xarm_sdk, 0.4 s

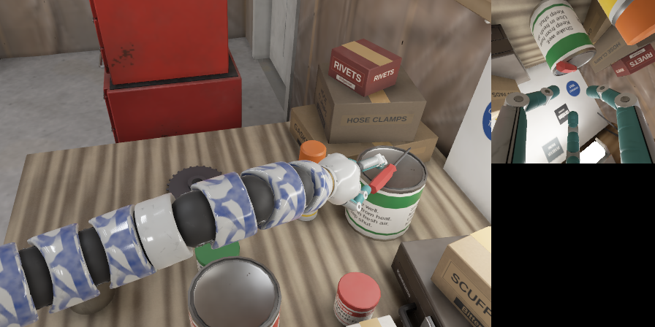R 375 -1095 256, 45 -79 -41, 60 -7 80, 48, tips 0 -32 147, 27 16 146, -27 16 146. Camera -178 -731 815, 74 -17 -65, -22 -98 1
arm.set_servo_cartesian([375.4, -1095.1, 255.7, 117.1, 26.4, 42.4])
arm.set_gripper_position(286)
arm.move_thumb(0.0, -32.4, 146.5)
arm.move_index(27.3, 16.0, 146.3)
arm.move_middle(-27.4, 15.7, 146.4)

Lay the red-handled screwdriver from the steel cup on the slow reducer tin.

finish()
